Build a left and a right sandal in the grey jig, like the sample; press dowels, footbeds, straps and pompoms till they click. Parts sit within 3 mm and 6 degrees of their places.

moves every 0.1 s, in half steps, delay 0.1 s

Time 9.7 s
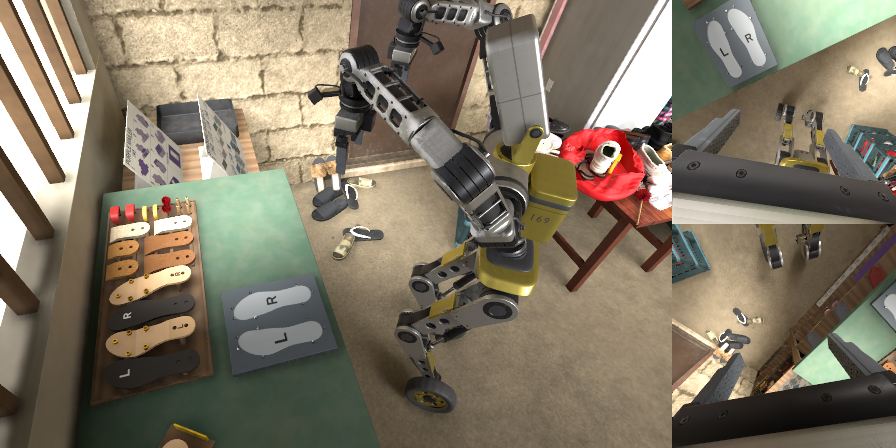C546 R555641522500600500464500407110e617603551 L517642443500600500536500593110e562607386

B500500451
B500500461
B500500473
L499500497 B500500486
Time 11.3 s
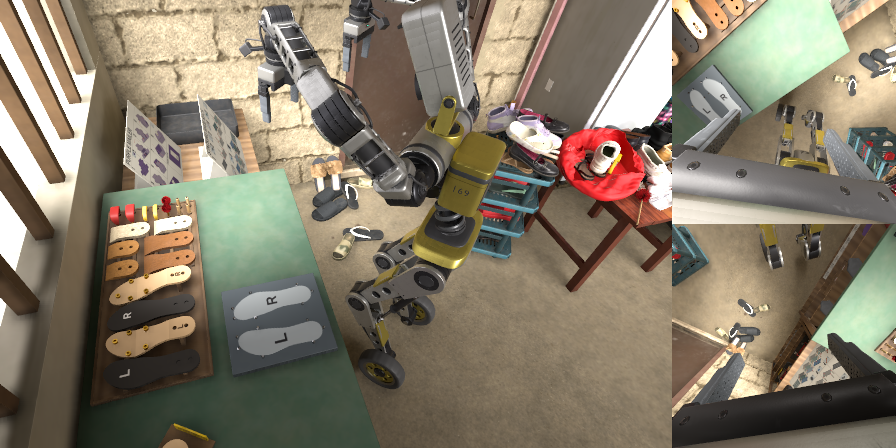C546 R521641559500600500450500413110e592603576 L471642486500600500550500587110e509607424

B555500500
B548500500
B539500500
B530500501
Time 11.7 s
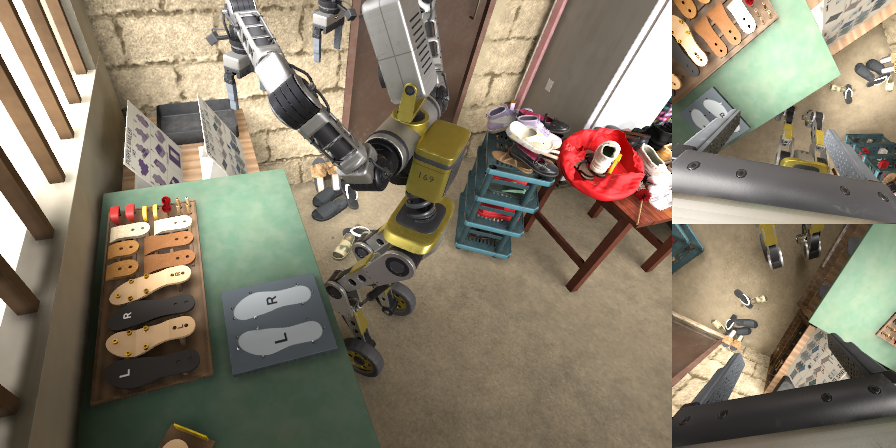C546 R500641571500600500450500413110e570603589 L450642498500600500550500587110e487607436

B520500500
B509500500
B501500502
B499500506
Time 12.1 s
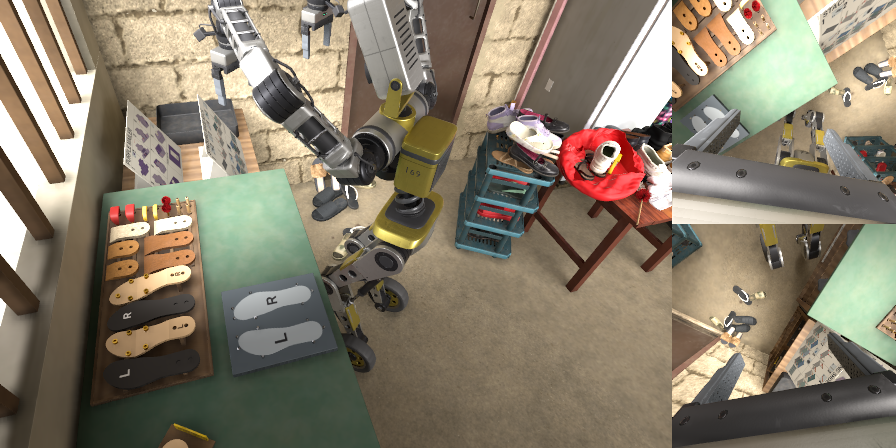C546 R493641574500600500450500413110e561603594 L444642501500600500549500587110e479607441

B499500511
L497502501 B500500517
B501500522
B501500527
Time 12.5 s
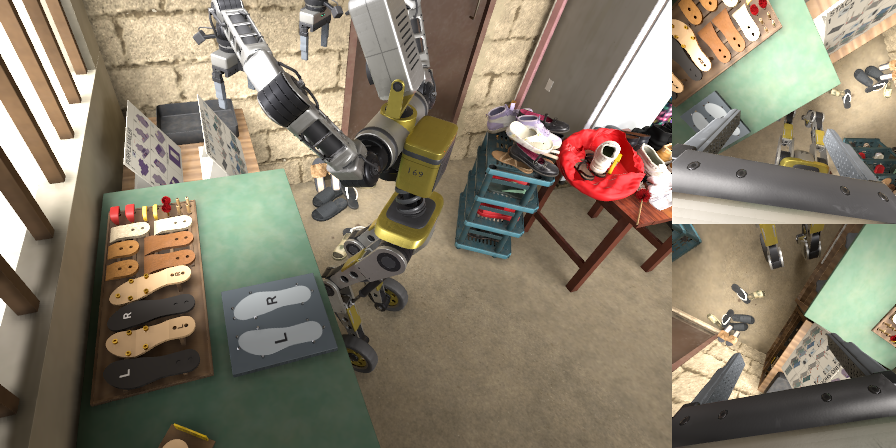C546 R491641571500600500454500411110e559603593 L445642496500600500546500589110e481607438

R498500499 B500500532
L501500498 B500500536
B500500541
B500500546
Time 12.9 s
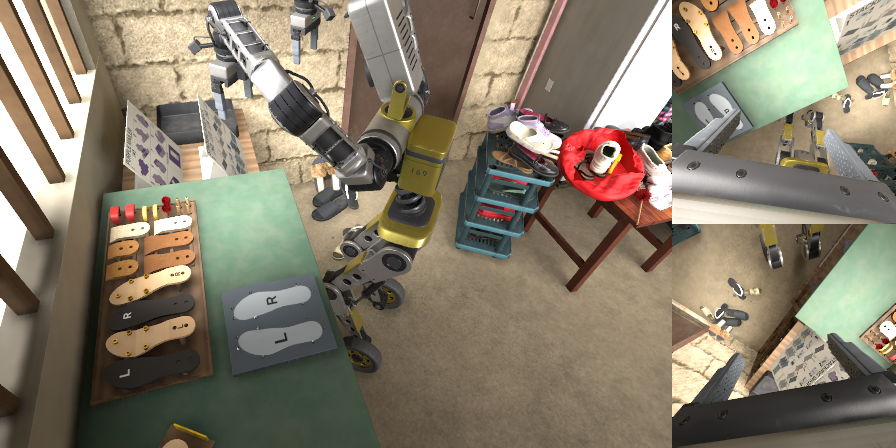C546 R484641563500600500463500407110e550603592 L446642483500600500536500593110e488607430

B500500550
B500500553
B500500557
B500500561
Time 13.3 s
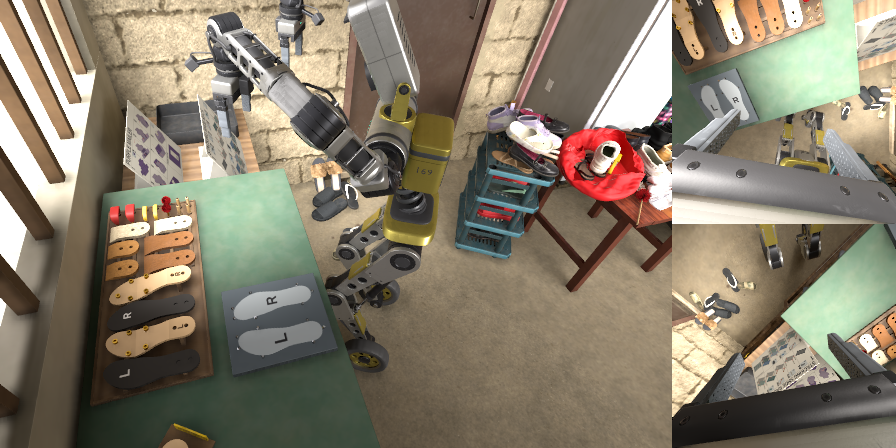C546 R475641550500600500479500402110e536603589 L450642465500600500521500598110e499607419

B500500565
R501500498 L501500498 B500500568
B500500571
B500500574
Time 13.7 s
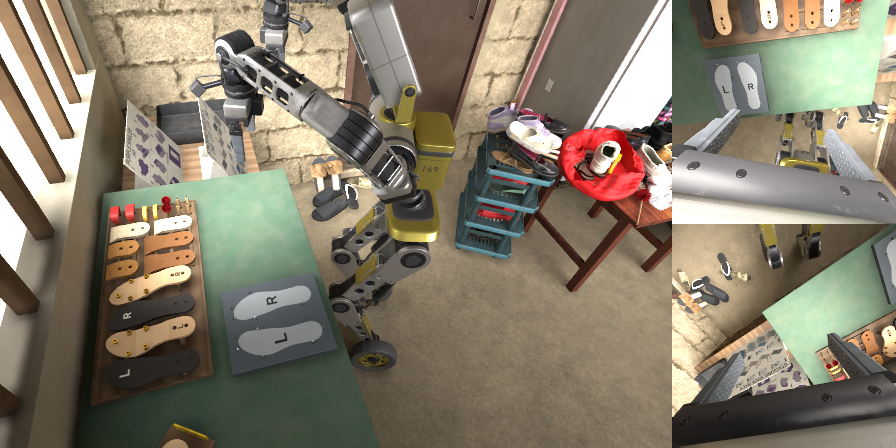C546 R467641531500600500499500400110e518603582 L460642443500600500501500600110e516607408

B500500576
B500500578
R498500499 B500500580
B500500581
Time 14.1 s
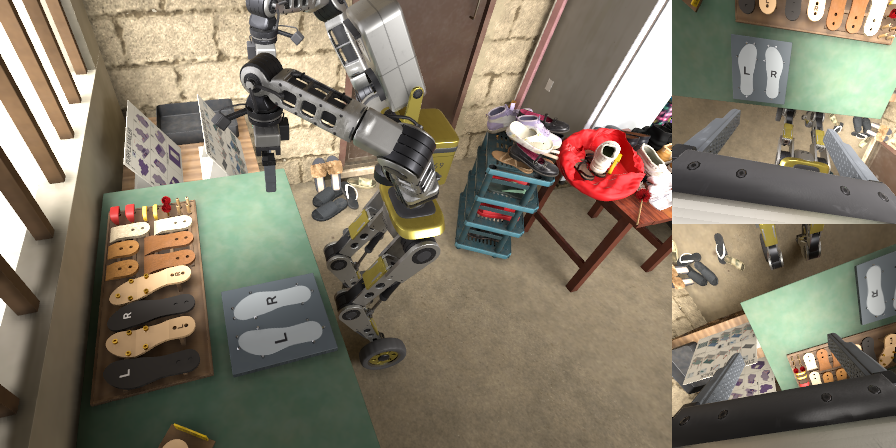C546 R462641507500600500523500403110e500603569 L476642420500600500477500597110e539607400

B500500582
B500500583
B500500584
B500500584
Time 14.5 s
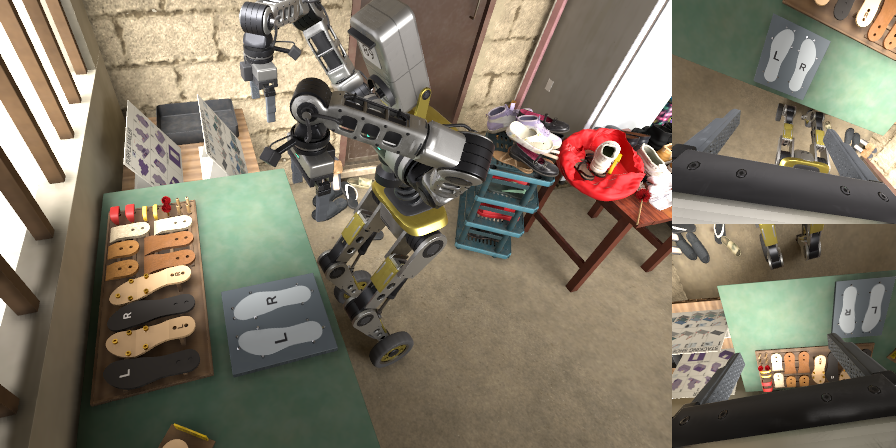C546 R463641481500600500547500412110e485603551 L500642400500600500453500588110e566607397

B500500584
B500500584
B500500583
B500500581
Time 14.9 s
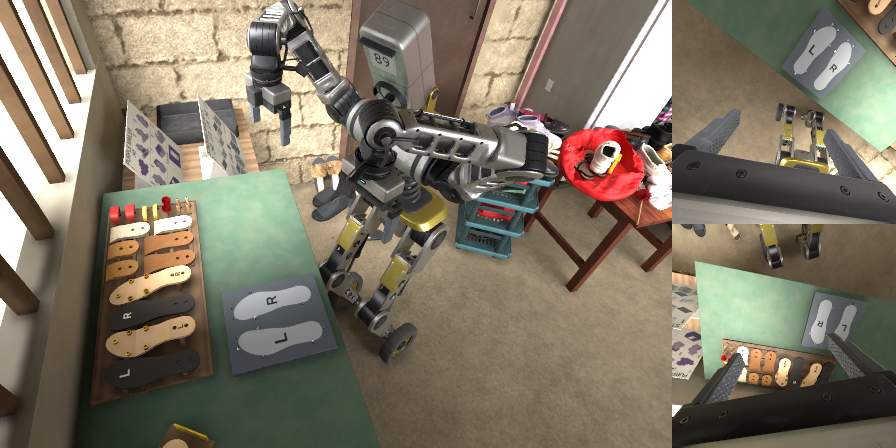C546 R472641456500600500568500427110e474603529 L528642387500600500431500573110e592607402

B500500580
L500500500 B500500579
B500500577
B500500575
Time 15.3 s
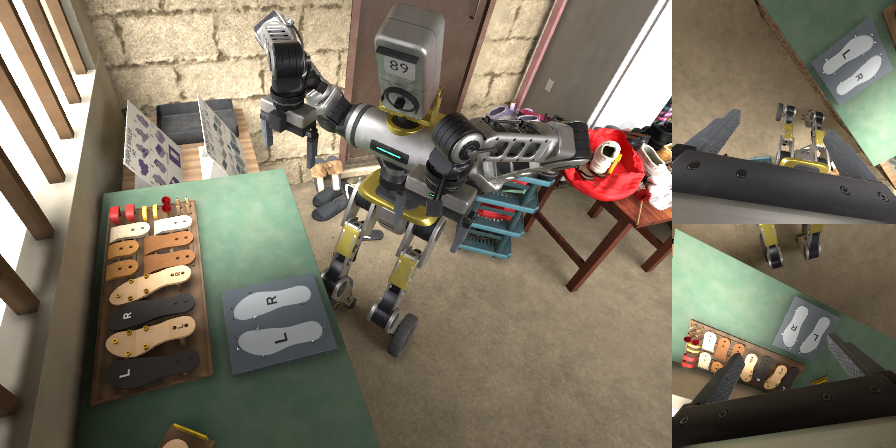C546 R486641435500600500584500446110e470603506 L557642382500600500416500554110e616607412

B500500572
B500500569
R499500502 B500500566
B500500563
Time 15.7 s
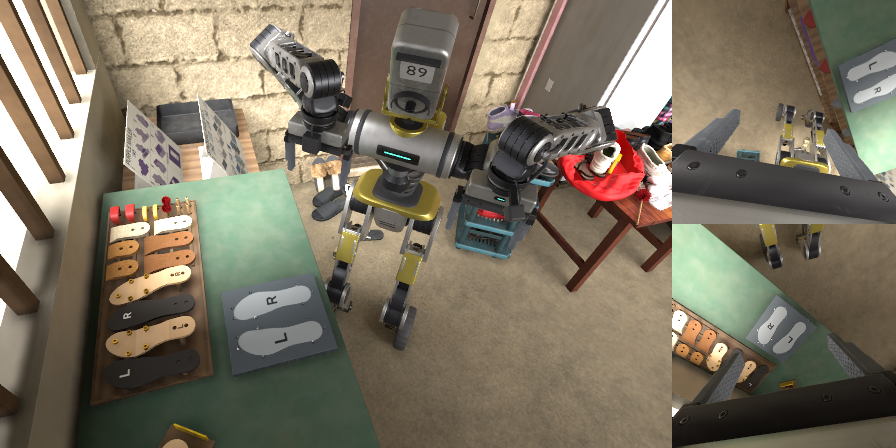C546 R502641419500600500594500466110e471603485 L583642384500600500406500534110e634607426

B500500559
B500500555
B500500551
B500500547
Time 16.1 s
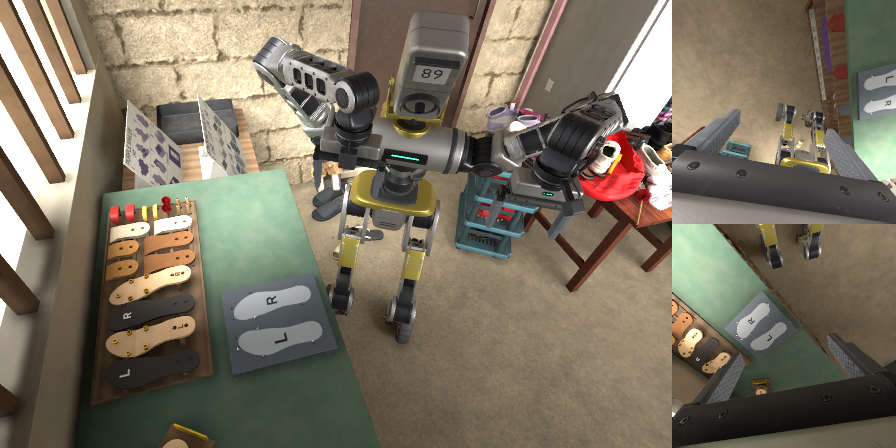C546 R517641410500600500599500484110e475603468 L603642389500600500401500516110e647607441

L498500499 B500500543
B500500539
B500500534
B500500529
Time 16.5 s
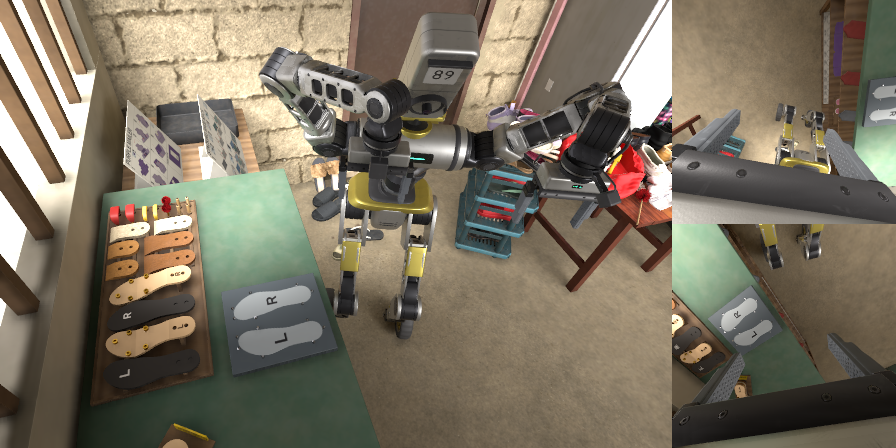C546 R529641405500600500600500497110e480603456 L617642395500600500400500503110e654607453

B500500524
B500500518
R497500501 B500500513
L498500499 B500500509
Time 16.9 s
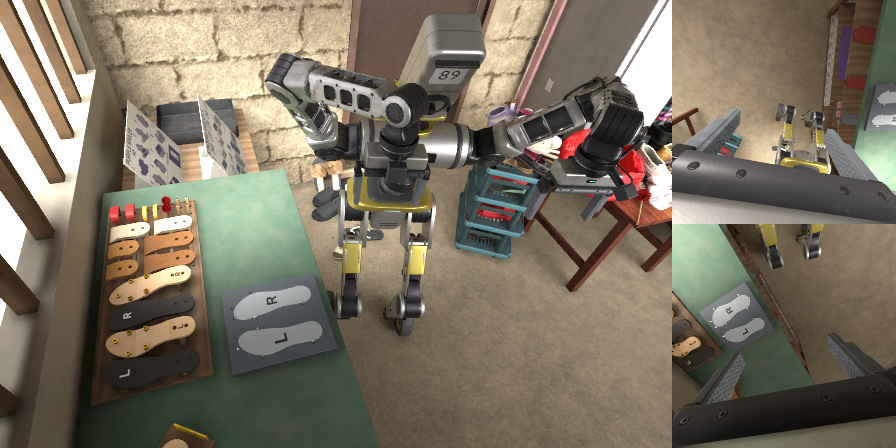C546 R536641403500600500600500503110e484603450 L624642399500600500400500496110e657607460

hold
hold
hold
hold
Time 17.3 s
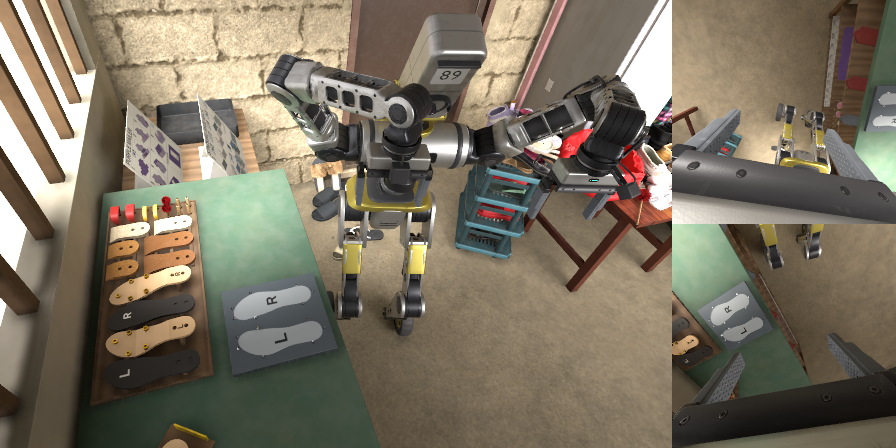C546 R537641402500600500600500505110e484603449 L625642400500600500400500495110e658607461

R499500497500502500500
R497502492498508499500
R496504487498514499500e495506493
R492506480497520496500e491512486
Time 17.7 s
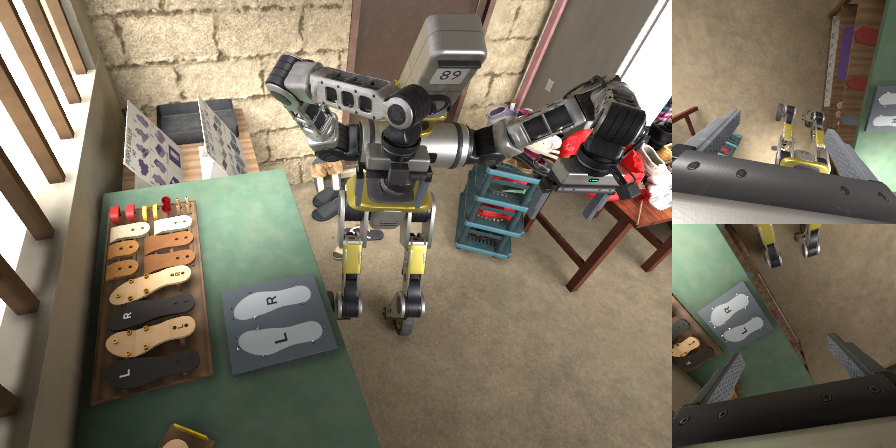C546 R536642401500600499600500500110e484603449 L625642400500600500400500495110e658607461

R491508473496526495500e491514486
R490510468496530495500e490514484
R485512463497536494500e489516483
R482514457497544494500e486520479
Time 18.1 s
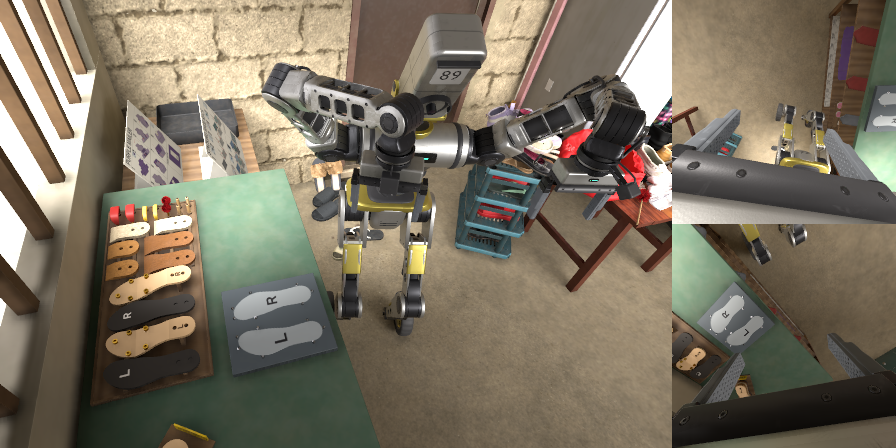C546 R534643395503600496598496479110e482606446 L625642400500600500400500495110e657607461

R477516452495548493500e484524478
R475520449496554491500e482526479
R470524444496560491500e482530477
R466528440497564489500e481532476
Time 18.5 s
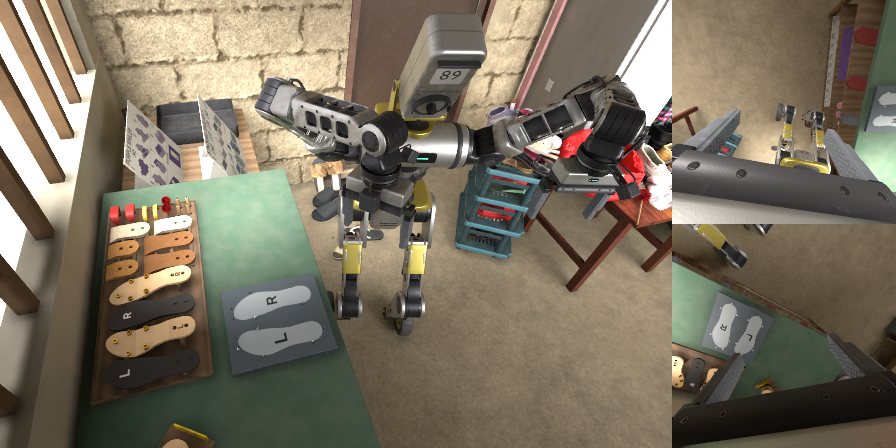C546 R529647384507599491582489443110e479611441 L625642400500600500400500495110e658607461

R460532439495568488500e478534477
R453536438495572488500e477538479
R447540437497576487500e477540479
R443544437498580486500e477542479
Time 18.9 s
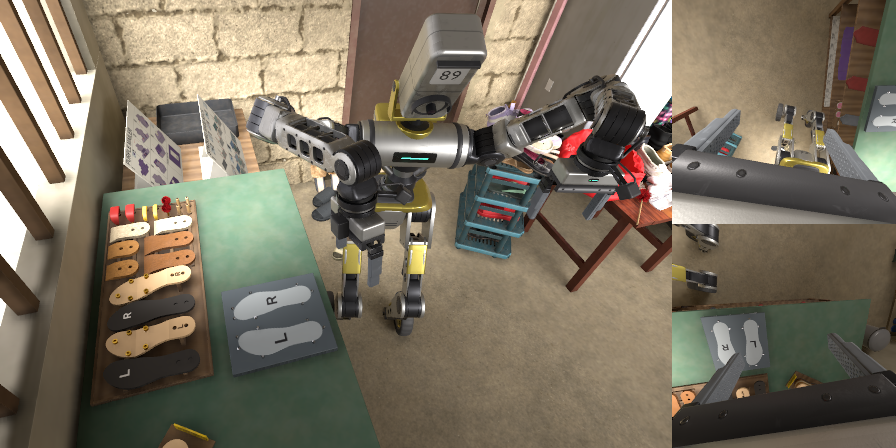C546 R520655370509598484540482410110e474619436 L625642400500600500400500495110e658607461

R436548437497584485500e475544483
R428554443497586487500e476546485
R422558446497586487500e475548487
R416560450496588487500e474548489
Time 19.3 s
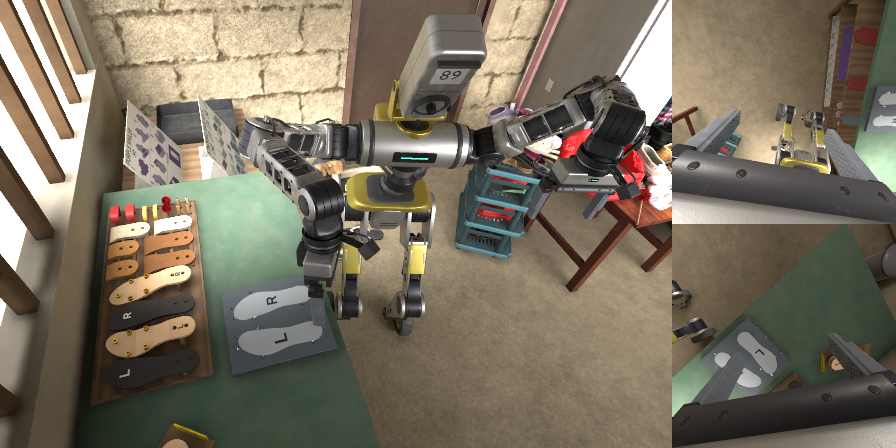C546 R505666356507597477475480405110e469628432 L625642400500600500400500495110e658607461

R410564456496590487500e474548493
R407568463495590488500e476548494
R403570470496588491500e479544498
R401568478494586490500e478544500
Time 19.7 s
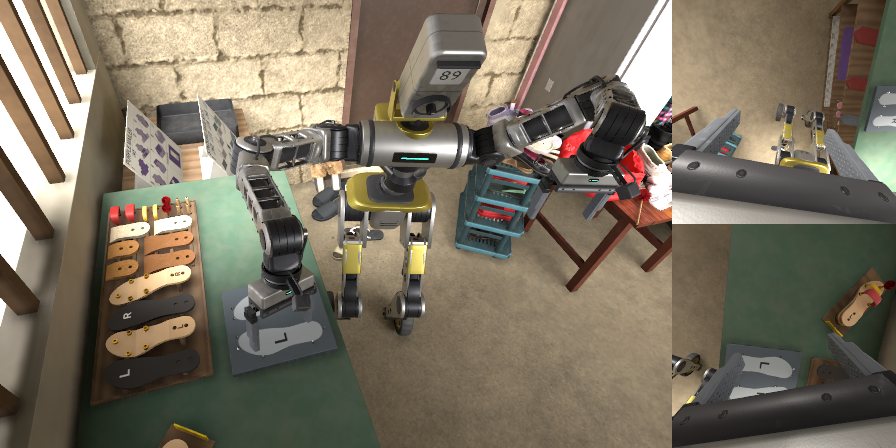C546 R484681347498596472419483444110e464639430 L625642400500600500400500495110e657607461

R399568486493586492500e478544504
R395568493492584494500e478544507
R398566501488580496500e477542506
R401564509489576499500e479538510
